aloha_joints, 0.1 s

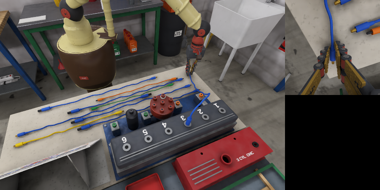R joints -76 44 26 59 0 50 -106, 208 714 24, 0 1 -100, 3 -100 -1, 12. Torso joints 255. Base. Camera 949 444 659, -65 -3 -76, -2 100 -2
[-1.326, 0.764, 0.454, 1.035, 0.003, 0.876, -1.850, 0.09, 0.255, 0.000, 0.000, 0.000]

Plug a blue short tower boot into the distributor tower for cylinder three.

[-1.345, 0.700, 0.453, 1.071, -0.094, 0.890, -1.771, 0.00, 0.255, 0.000, 0.000, 0.000]
